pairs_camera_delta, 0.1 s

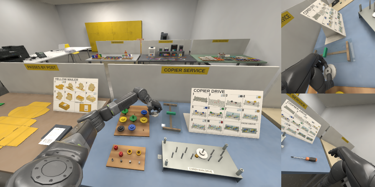R 577 334 168, 26 59 77, 51 -76 40, 96, tips 15 -12 123, 21 106 124, 4 106 125, -13 107 122, -28 104 102. L 103 149 754, 2 85 53, -94 20 -28, 9, tips 18 -30 106, 18 -63 108, 6 -45 63, -10 -42 56, -22 -42 51. Base. Head 38 30. Camera 608, -2 -85 -53

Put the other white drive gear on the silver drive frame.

R: position x=+0 y=+0 z=+0 thumb thumb_x=+0 thumb_y=+0 thumb_z=+0 ring ring_x=+0 ring_y=+0 ring_z=+0 | L: position x=+28 y=+18 z=-41 rotation rx=-0.3 ry=+7.2 rz=+4.4 grip=-9 thumb thumb_x=+0 thumb_y=-5 thumb_z=-3 index index_x=+1 index_y=+8 index_z=-3 middle middle_x=+0 middle_y=+1 middle_z=+0 ring ring_x=+0 ring_y=+0 ring_z=+0 little little_x=+0 little_y=+0 little_z=+0
